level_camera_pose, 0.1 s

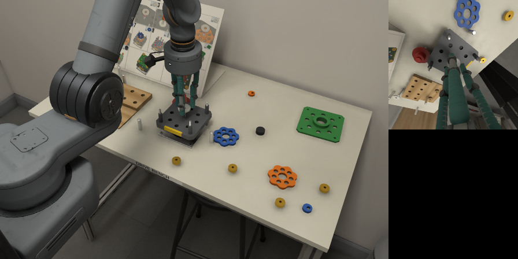R -29 679 821, 0 100 0, 75 0 -66, 35. Base. Camera 781, 0 69 73, 100 0 0
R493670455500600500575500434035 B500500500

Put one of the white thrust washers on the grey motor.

R493671455500600500575500434030
